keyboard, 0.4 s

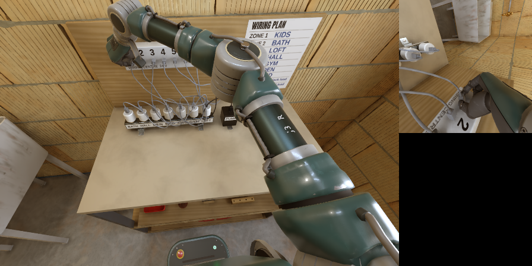R -267 296 585, 5 69 72, -95 25 -17, 1, tips 18 36 123, 21 59 126, 7 45 63, -10 43 56, -22 42 51. Base. Head -9 52. Camera 583, 0 79 61, 100 0 0

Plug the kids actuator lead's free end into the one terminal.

> z5 thumb 1 -7 1 index -1 8 0
